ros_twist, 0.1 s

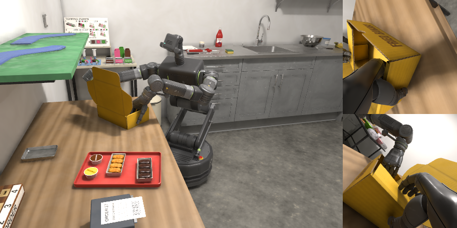R 684 -187 70, 41 45 -79, 13 83 54, 63, tips 15 9 124, 20 88 125, 4 85 125, -12 86 122, -27 88 110. L 728 28 23, 62 7 -78, 34 87 35, 4, tips 18 -40 124, 20 -61 124, 4 -58 125, -12 -55 121, -27 -58 109. Base. Camera 1689 670 595, -82 -38 -42, -43 90 2

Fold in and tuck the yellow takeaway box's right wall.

right_twist: {linear: {x: -0.011, y: -0.008, z: -0.017}, angular: {x: -0.39, y: -0.08, z: 0.12}}
right_gripper: {position: 0.055}
right_thumb: {thumb_x: 0.001, thumb_y: 0.009, thumb_z: 0.000}
right_index: {index_x: 0.000, index_y: 0.000, index_z: 0.000}
right_middle: {middle_x: 0.000, middle_y: -0.020, middle_z: 0.000}
right_ring: {ring_x: 0.000, ring_y: -0.022, ring_z: 0.000}
right_little: {little_x: 0.000, little_y: 0.000, little_z: 0.000}
left_twist: {linear: {x: 0.000, y: 0.000, z: 0.000}, angular: {x: 0.00, y: 0.00, z: 0.00}}
left_gripper: {position: 0.000}
left_thumb: {thumb_x: 0.009, thumb_y: -0.009, thumb_z: 0.000}
left_index: {index_x: 0.000, index_y: 0.000, index_z: 0.000}
left_middle: {middle_x: 0.000, middle_y: -0.015, middle_z: 0.001}
left_ring: {ring_x: 0.000, ring_y: 0.000, ring_z: 0.000}
left_little: {little_x: 0.000, little_y: 0.000, little_z: 0.000}
cmd_vel: {linear: {x: 0.000, y: 0.000}, angular: {z: 0.00}}
